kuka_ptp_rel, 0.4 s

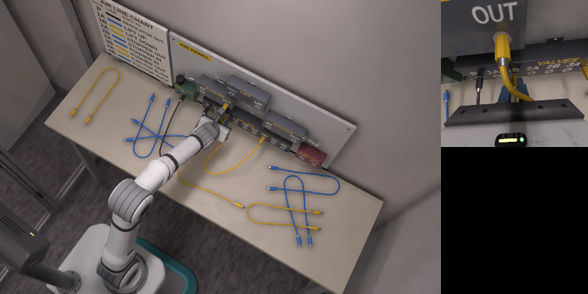R joints 3 16 109 18 11 -21, 689 -20 978, 71 2 -71, 2 -100 -1, 13. Torso joints 371. Base. Camera 12 -357 2536, 35 17 -92, 53 -85 4

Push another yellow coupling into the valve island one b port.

PTP_REL {A1 0.01, A2 0.25, A3 -0.40, A4 -0.13, A5 0.12, A6 0.12}
GRIP(0.5)
